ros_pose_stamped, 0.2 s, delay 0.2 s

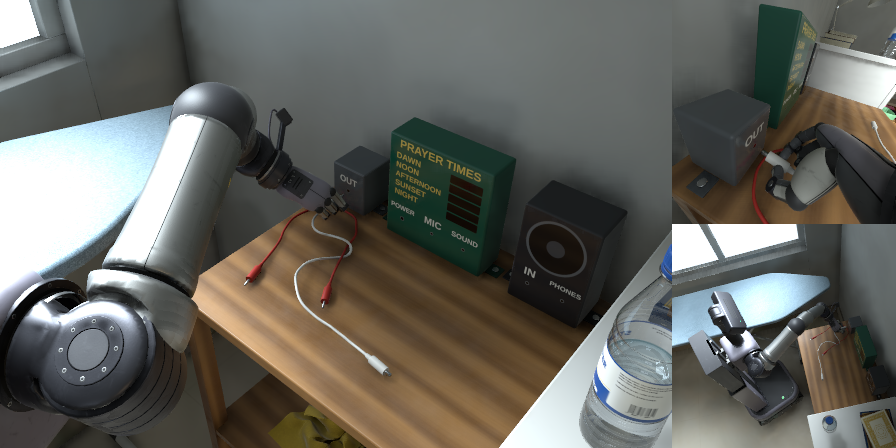R 618 -156 798, 54 -23 -81, -39 -92 0, 3, tips 14 27 91, 16 48 91, 5 38 53, -8 36 47. Base. Camera -206 -471 1473, 73 28 -63, 34 -94 -1
pose: {position: {x: 0.6175, y: -0.1564, z: 0.7979}, orientation: {x: 0.933, y: -0.190, z: 0.301, w: 0.061}}
gripper: {position: 0.0030}
thumb: {thumb_x: 0.0142, thumb_y: 0.0270, thumb_z: 0.0910}
index: {index_x: 0.0158, index_y: 0.0476, index_z: 0.0909}
middle: {middle_x: 0.0053, middle_y: 0.0376, middle_z: 0.0530}
ring: {ring_x: -0.0085, ring_y: 0.0360, ring_z: 0.0472}
base: {forward: 0.0000, left: 0.0000, turn_left: 0.000}

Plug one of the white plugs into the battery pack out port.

pose: {position: {x: 0.6201, y: -0.1598, z: 0.8015}, orientation: {x: 0.941, y: -0.192, z: 0.273, w: 0.056}}
gripper: {position: 0.0000}
thumb: {thumb_x: 0.0152, thumb_y: 0.0310, thumb_z: 0.0898}
index: {index_x: 0.0165, index_y: 0.0432, index_z: 0.0883}
ring: {ring_x: -0.0084, ring_y: 0.0357, ring_z: 0.0474}
base: {forward: 0.0000, left: 0.0001, turn_left: 0.000}
